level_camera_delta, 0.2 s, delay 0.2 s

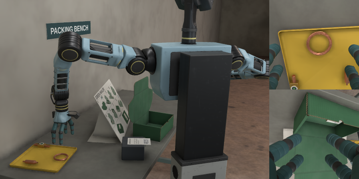R 318 521 1752, -74 67 -5, 4 -2 -100, 35, tips 19 -26 131, 19 26 131, -19 25 131, -19 -25 131. L -334 599 1345, 1 100 1, -26 1 -96, 100, tips 19 58 131, 19 -58 131, -19 -58 131, -19 58 131. Base. Camera 1493, 0 26 97, 100 -2 0

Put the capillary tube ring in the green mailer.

R499500500500500500501t500500499i500500500m500500499r500500500 L478529492500493501499t500500500i500499500m500499500r500501500 B500500500
